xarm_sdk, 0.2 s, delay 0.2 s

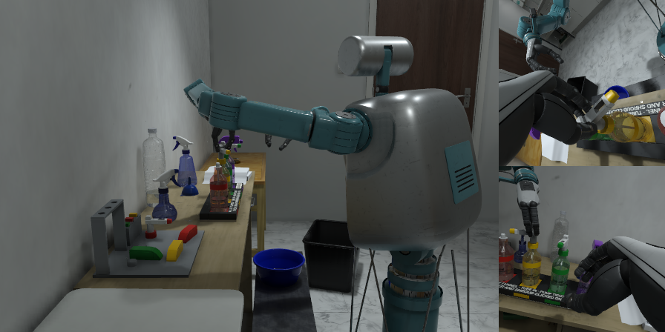R 578 -28 950, -4 64 -77, 81 47 35, 32, tips 15 24 124, 21 70 125, 4 71 125. L 605 222 969, 23 -3 -97, 24 97 3, 12, tips 16 -31 124, 24 -58 126, 7 -59 125. Base. Camera -521 1212 1225, 69 -69 -21, -71 -71 -2
right.set_servo_cartesian([578.2, -27.6, 950.4, 155.5, -32.5, 133.9])
right.set_gripper_position(281)
right.move_thumb(15.1, 23.5, 124.2)
right.move_index(21.4, 69.8, 125.4)
right.move_middle(4.0, 70.7, 125.5)
left.set_servo_cartesian([605.1, 222.3, 968.6, 178.3, 13.1, 165.8])
left.set_gripper_position(104)
left.move_thumb(16.1, -31.5, 124.3)
left.move_index(24.3, -57.8, 125.7)
left.move_middle(6.8, -58.7, 125.3)
base.move(0.0, 0.0, 0.0)

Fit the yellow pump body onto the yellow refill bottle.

right.set_servo_cartesian([578.1, -27.6, 950.5, 155.5, -32.5, 133.9])
right.move_thumb(15.0, 23.4, 124.2)
right.move_index(21.4, 70.0, 125.4)
right.move_middle(4.0, 70.7, 125.4)
left.set_servo_cartesian([605.3, 224.1, 968.3, 177.8, 13.5, 144.7])
left.set_gripper_position(0)
left.move_thumb(18.0, -50.3, 118.2)
left.move_index(22.3, -46.6, 121.5)
left.move_middle(6.3, -52.5, 122.9)
